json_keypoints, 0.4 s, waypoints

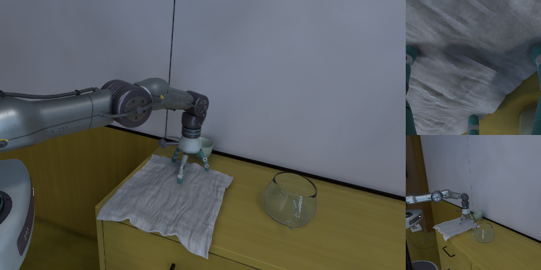R 549 182 754, 1 0 -100, 70 71 1, 119, tips 0 -68 123, 60 35 123, -59 34 124. Camera 229 -391 1180, 49 77 -41, 87 -48 13
{"arm": {"points": [548.7, 182.0, 874.2, 500.5, 132.6, 753.8, 598.4, 231.7, 754.5], "thumb": [0.0, -68.3, 123.3], "index": [60.2, 34.8, 122.6], "middle": [-59.3, 34.3, 123.5]}}

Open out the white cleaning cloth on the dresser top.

{"arm": {"points": [530.5, 161.2, 893.3, 482.3, 111.6, 773.0, 580.3, 210.7, 773.6], "thumb": [0.0, -68.4, 123.7], "index": [59.2, 34.7, 122.9], "middle": [-59.9, 34.0, 122.8]}}
